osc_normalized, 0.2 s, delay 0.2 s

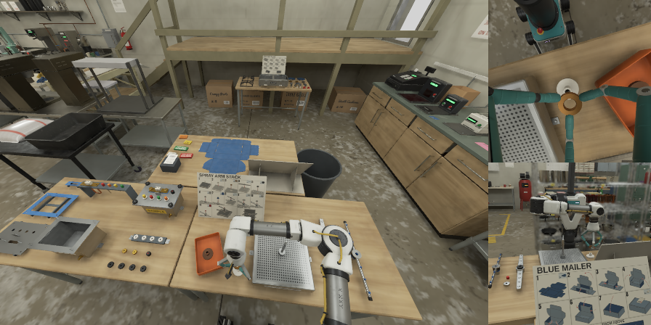R 402 71 52, 0 0 -100, 69 72 0, 37, tips 0 -24 167, 22 13 167, -22 12 167. Base. Camera 171 5 981, 72 9 -68, 13 -99 0

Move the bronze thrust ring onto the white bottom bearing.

[0.000, 0.002, 0.000, 0.000, 0.000, 0.000, 0.75, 0.000, 0.000, 0.000, 0.000, 0.000, 0.000, 0.000, 0.000, 0.000, 0.000, 0.000, 0.000]
